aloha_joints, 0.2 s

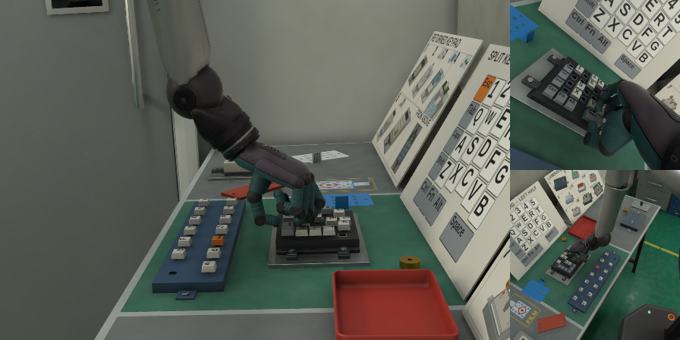R joints 24 76 10 98 9 -32 -17, 545 -118 33, 2 -1 -100, 96 -29 2, 10, tips 18 29 107, 18 64 108, 6 44 70, -10 40 62, -21 39 56. Torso joints 883. Base. Camera 315 -970 341, 21 95 -24, 97 -23 -5
[0.423, 1.330, 0.176, 1.708, 0.152, -0.562, -0.304, 0.10, 0.018, 0.029, 0.107, 0.018, 0.064, 0.108, 0.006, 0.044, 0.070, -0.010, 0.040, 0.062, -0.021, 0.039, 0.056, 0.883, 0.000, 0.000, 0.000]

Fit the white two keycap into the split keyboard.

[0.420, 1.305, 0.177, 1.744, 0.159, -0.574, -0.302, 0.10, 0.018, 0.029, 0.107, 0.018, 0.064, 0.108, 0.006, 0.044, 0.073, -0.010, 0.041, 0.064, -0.021, 0.039, 0.058, 0.883, 0.000, 0.000, 0.000]
